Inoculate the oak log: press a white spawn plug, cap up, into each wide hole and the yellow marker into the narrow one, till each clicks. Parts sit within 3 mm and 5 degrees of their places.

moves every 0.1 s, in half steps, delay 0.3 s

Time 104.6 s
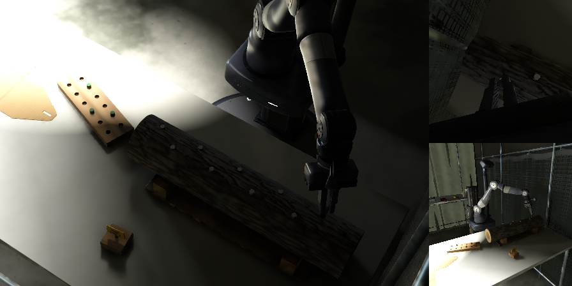C555 R580838437504594466401500487011e566763539

R497496503
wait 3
R498504502
R499512504
R499516504
R500518502
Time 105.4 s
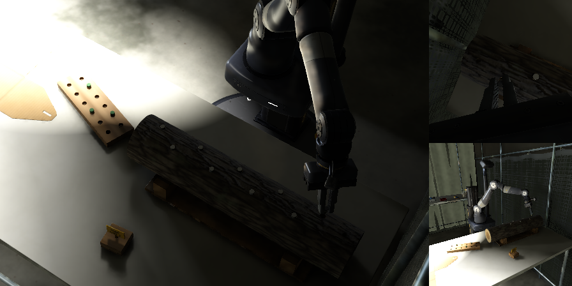C555 R580838437504594466401500487011e566763539

R500518500
R498516502500500500510
R498510502500500500507
hold
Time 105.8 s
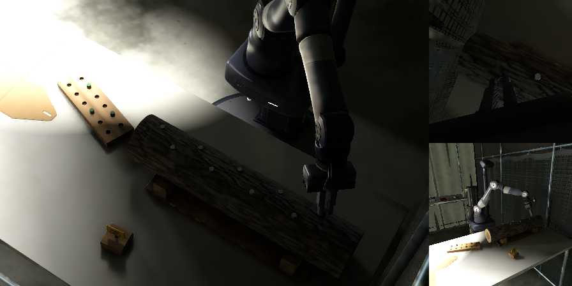C555 R580841437504594466401500487011e566764539

hold
R498496502
R500492498
R501488496500500500482
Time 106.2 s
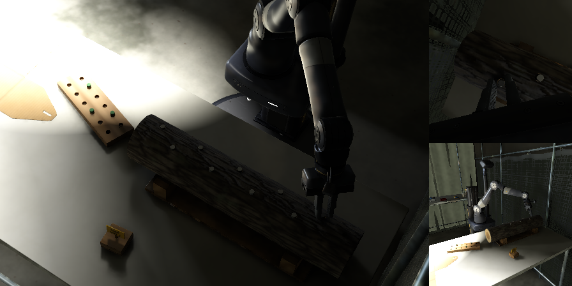C555 R580844437504594466401500487018e566764538

R500490498
hold
hold
R500500502
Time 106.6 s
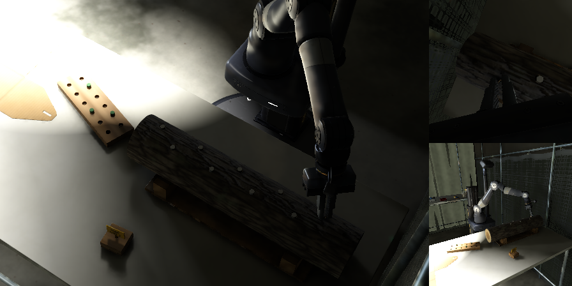C555 R580843436504594467401500487005e566764537

R500506502
R498514502
R498518500
R498518502
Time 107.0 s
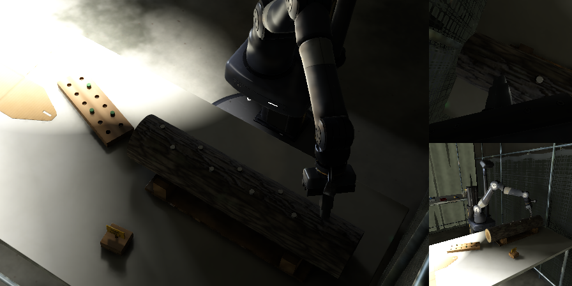C555 R580843436504594466401500487000e566765537

R498526502
R498530502
hold
hold
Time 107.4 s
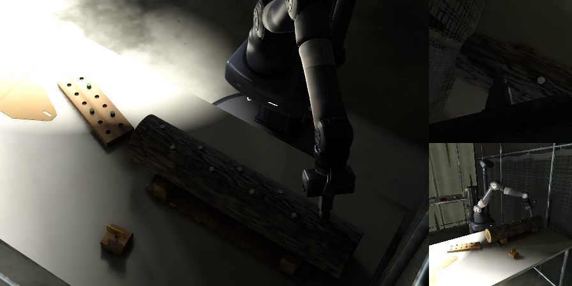C555 R580844436504594465401500487000e566765537

hold
R498516502
R498502500504500499540
R494484501502502500540
R484470502500502500540
R457472501498506500540
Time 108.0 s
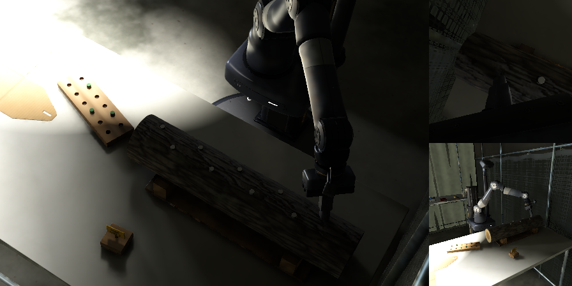C555 R580844436505594465401500487000e566765537

R429484501498510500540
R410492501496512501540
R400496502496512501532
R394500501496514501500
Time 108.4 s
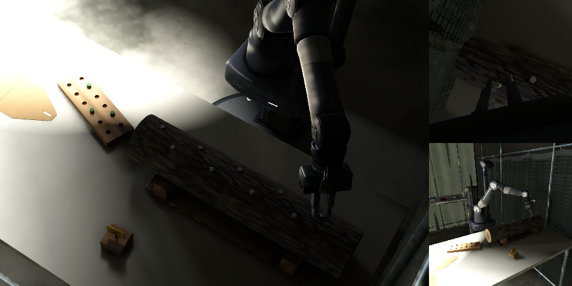C555 R576840436504594466401500489025e565764538

R395504499498514500500
R395508499498512500500
R394514501496514501500
R394516501496514501500
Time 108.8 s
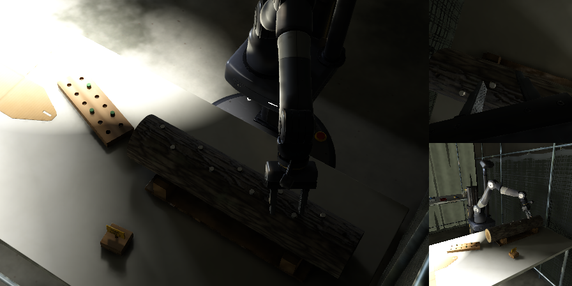C555 R554840436500593463400500499061e557762540

R396518501496514501500
R396520501496514501500
R398522500496514501500
R400522500496514501500
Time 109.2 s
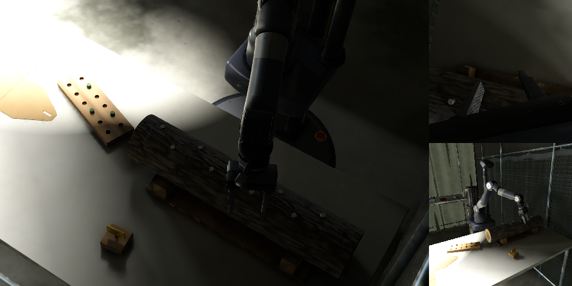C555 R531842436496592462400500509066e549764539

R398520500498514500500
R398520502498514500500
R398520502497514503500
R396522501497514503500
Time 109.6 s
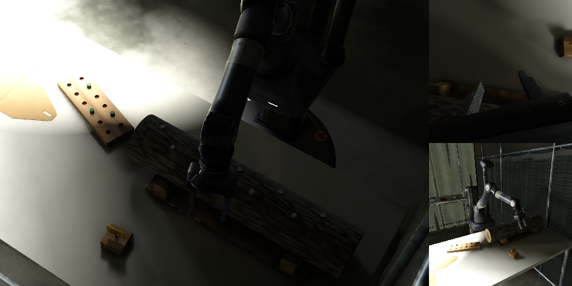C555 R508848436492591460402500520066e539768537

R400520500496512501500
R396522501496514501500
R398522500496514501500
R404524501496512501500
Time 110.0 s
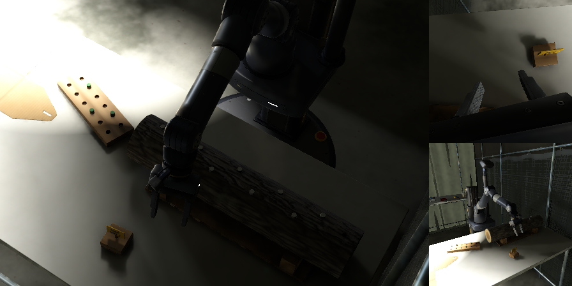C555 R486853436487590460405499530066e529774533

R418524502496512501500
R443522500
R471518500
R488510501
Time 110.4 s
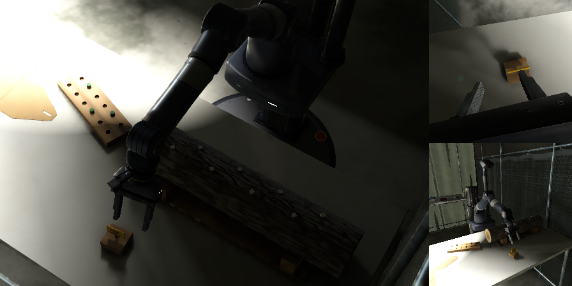C555 R463858436483590459408500539066e518785530

hold
R500498502
hold
hold
